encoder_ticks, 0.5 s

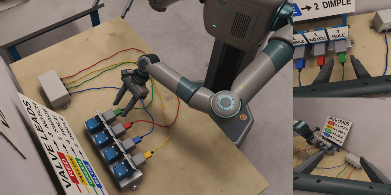R joints -24 31 82 144 -82 80 -16, 338 -491 1125, 93 23 -28, 26 -96 8, 128. L joints 76 -5 -91 92 -139 82 78, 617 -222 913, 54 -21 -81, -36 -93 0, 59. Torso joints 718. Camera 1082 282 2044, -43 -33 -84, -59 80 -1
1778,2398,2981,3687,1110,2958,1863,128,2909,1996,1015,3094,466,2983,2934,59,718

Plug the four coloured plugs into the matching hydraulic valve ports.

1779,2397,2981,3687,1110,2958,1862,128,2961,2096,1057,3318,526,3095,2997,70,719
